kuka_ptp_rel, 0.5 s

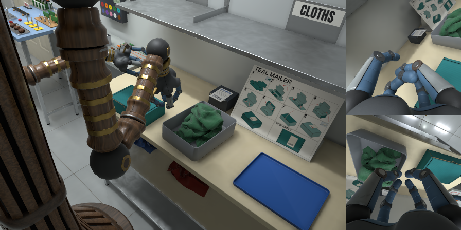R joints -54 -16 36 132 8 -102 -37, 479 -156 1062, 28 7 -96, 46 86 20, 20, tips 0 -20 179, 19 0 179, 0 20 179, -20 0 178. L joints -35 -18 29 111 57 -35 51, 642 112 1086, 78 -55 -30, -50 -84 21, 0, tips 0 -17 152, 27 0 179, 0 23 112, -28 0 179. Torso joints 634. Base. Camera -245 -776 1733, 62 50 -61, 65 -76 4

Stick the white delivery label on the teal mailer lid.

R: GRIP(20.1)
L: PTP_REL {A1 -0.99, A2 7.38, A3 -3.34, A4 -8.32, A5 -5.36, A6 1.11, A7 1.94}
L: SET_thumb({thumb_x 0.0, thumb_y -0.1, thumb_z 1.0})
